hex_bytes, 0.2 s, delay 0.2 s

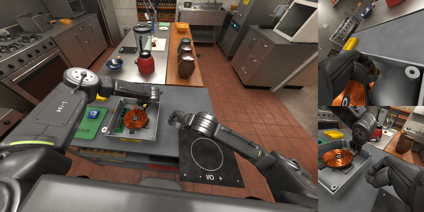R 58 472 266, -44 90 -2, -6 -1 100, 0, tips 13 36 102, 20 42 105, 4 41 105, -8 35 51, -18 34 46. L -96 565 449, 1 100 -1, 77 -2 -63, 17, tips 13 -25 104, 20 -55 105, 4 -53 104, -9 -36 47, -18 -35 42. Base. Head 6 51. Camera 624, 0 78 62, 100 0 0

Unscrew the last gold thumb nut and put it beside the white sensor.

7FC8007FF800800800FFF8008008008008008008008008008008008008008008007F980C7FA7F37F848EF95800800800800800800800800800800800800800800800800800800800800
